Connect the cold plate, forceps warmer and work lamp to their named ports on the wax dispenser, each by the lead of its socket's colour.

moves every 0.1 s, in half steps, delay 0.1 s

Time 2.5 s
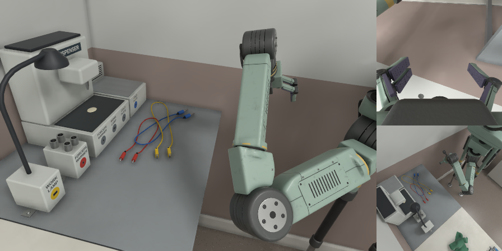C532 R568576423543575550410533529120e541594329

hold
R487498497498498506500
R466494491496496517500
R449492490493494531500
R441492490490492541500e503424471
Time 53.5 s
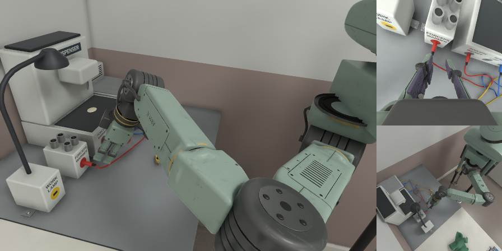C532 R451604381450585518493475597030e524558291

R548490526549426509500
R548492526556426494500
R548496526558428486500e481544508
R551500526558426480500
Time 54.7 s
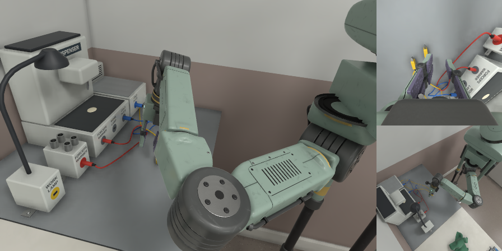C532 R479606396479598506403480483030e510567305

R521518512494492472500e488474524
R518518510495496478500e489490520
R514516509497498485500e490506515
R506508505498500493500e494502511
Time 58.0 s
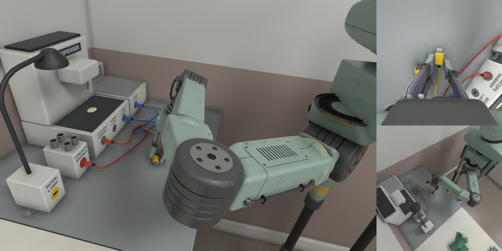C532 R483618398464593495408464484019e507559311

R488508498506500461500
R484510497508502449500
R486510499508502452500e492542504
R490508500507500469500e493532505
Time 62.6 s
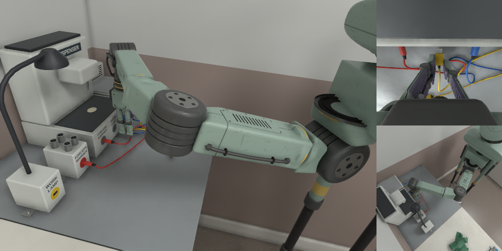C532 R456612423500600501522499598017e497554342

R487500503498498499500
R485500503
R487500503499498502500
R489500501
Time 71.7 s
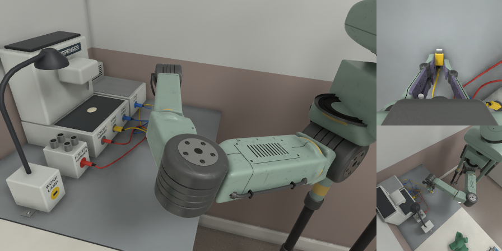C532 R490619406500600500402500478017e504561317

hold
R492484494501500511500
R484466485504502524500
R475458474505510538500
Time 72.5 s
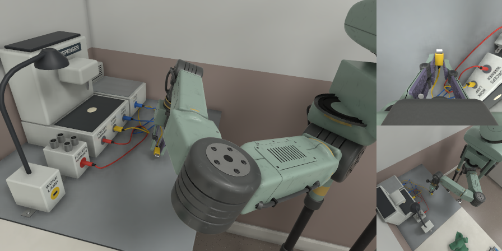C532 R483611399466594506406467490017e512555305

R443476433469566554500
R440478425456574541500
R436480420447578527500
R435486421441576516500
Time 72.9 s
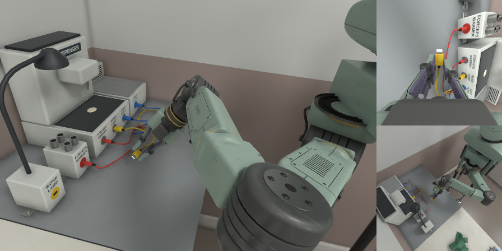C532 R472606386439578510430440539017e527552291

R434490420437578511500
R437494425440576498500
R442500429445570486500
R443504433450566472500e484508507
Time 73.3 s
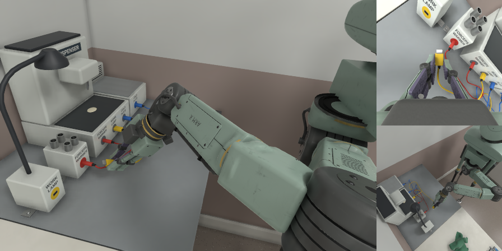C532 R459604370440579511469464588017e539545285

R450510438458562460500e456530516
R458516447468554453500e439528530
R463518454474544453500e432514545
R468520463480532458500e434512549
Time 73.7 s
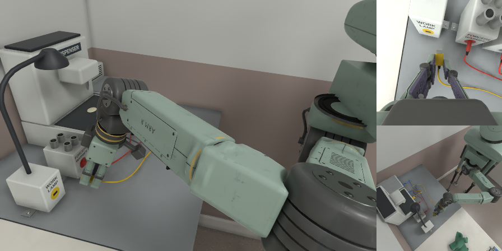C532 R448606357466594507506494600017e533547288

R470520470486520463500
R471520479491510470500
R473520486495504478500
R481516492497502487500
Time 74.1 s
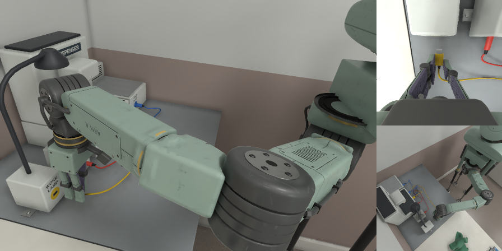C532 R442610350494600502522500598017e520550298

R491506498498500496500
hold
hold
R493500502500498500500
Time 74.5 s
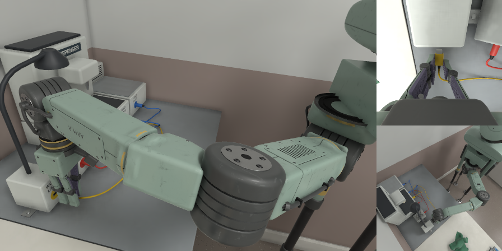C532 R439612349500600500522500598017e516552302

R486500501
R485500503500498500500
R487502503
R489500504
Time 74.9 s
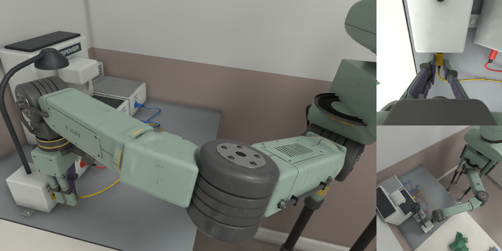C532 R437612350500600500521500598017e515552303

R490500502
R492500501
R492500501
R490500502
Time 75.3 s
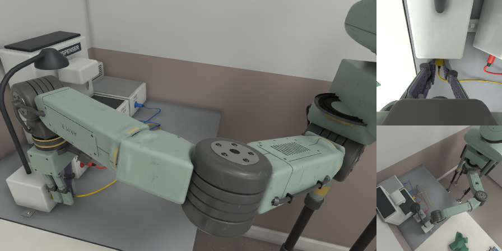C532 R436612350500600500521500598017e513553305

R490500502
hold
hold
hold
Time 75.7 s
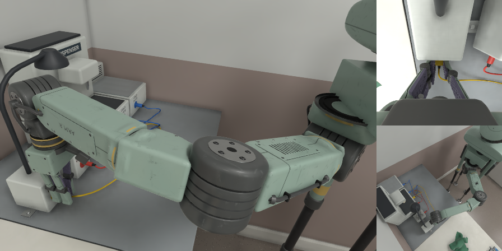C532 R435612350501600500521500598017e513553306

R487500503
R482500503
R478500505
R475500505
R478500505
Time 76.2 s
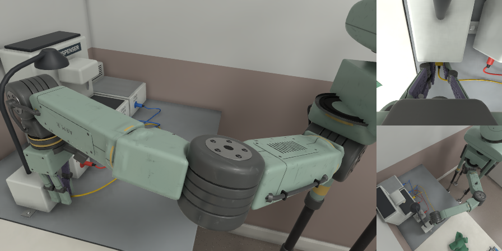C532 R434612350502600500521500598017e512553307

R483500505
R490502502
R496502502
R500500500
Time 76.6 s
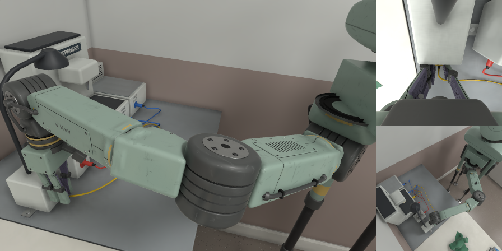C532 R433612350502600500521500598017e511553307

R502500501
hold
hold
R502500501500500500514
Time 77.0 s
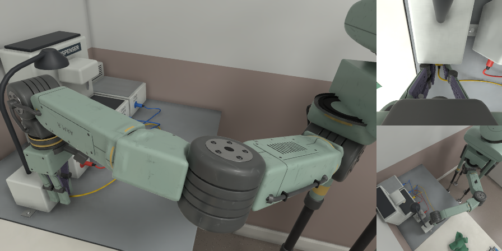C532 R434612350500600500520500598017e512553306

hold
hold
hold
hold
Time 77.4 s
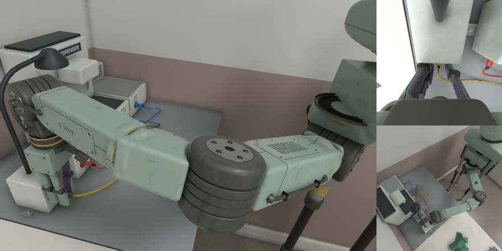C532 R434612351500600500520500598030e512553306

hold
R501496498500500503500
R514478496500500510500
R526456493499500520500
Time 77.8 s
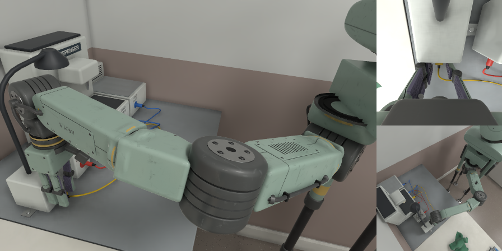C532 R434612350499600500520500598031e513553306

R534446489498500534500
R534450489496500546539e582468430
R537456489497500552500e591476430
R543456491498500550500e587500431
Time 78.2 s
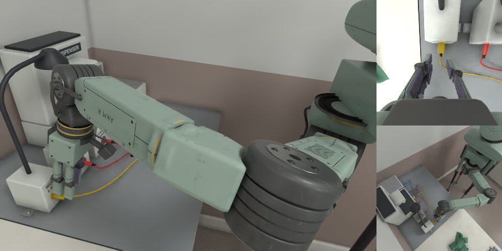C532 R441602349473596497519508598035e525546295

R559450488498500537500e579510441
R571448486498502522500e574502454
R572450484496500517500
R567458485496500520500
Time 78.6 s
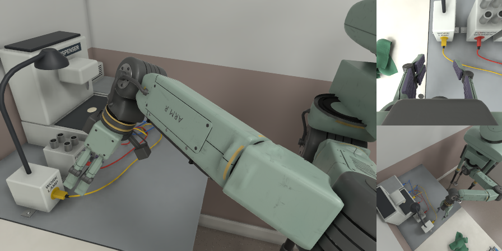C532 R453591346450586496517515597069e542545283

R554468487495500519500
R542474490496500515500
R522484495498500509500
hold
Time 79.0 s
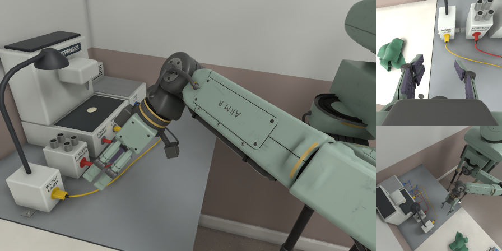C532 R464584344439579493514520597070e556543278

hold
hold
R500500500
hold
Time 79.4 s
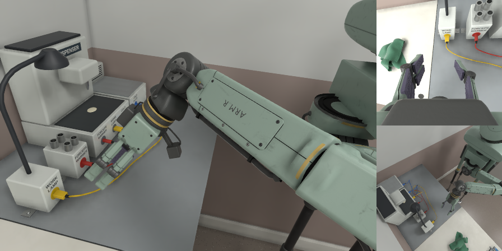C532 R464584344438579493514519597070e558543277

hold
hold
hold
hold
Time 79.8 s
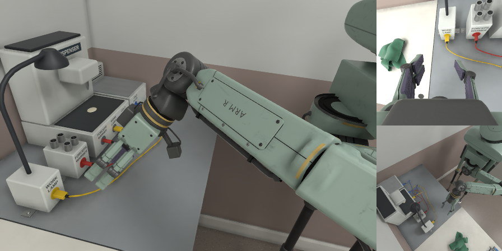C532 R464584344439579493514519597070e558543277

hold
hold
hold
hold
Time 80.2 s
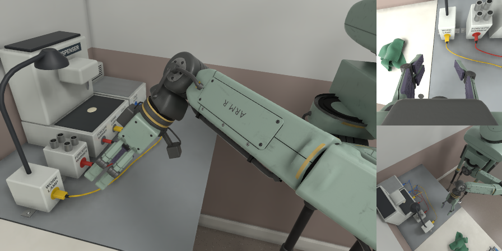C532 R464584344439579493514520597070e558543277

done
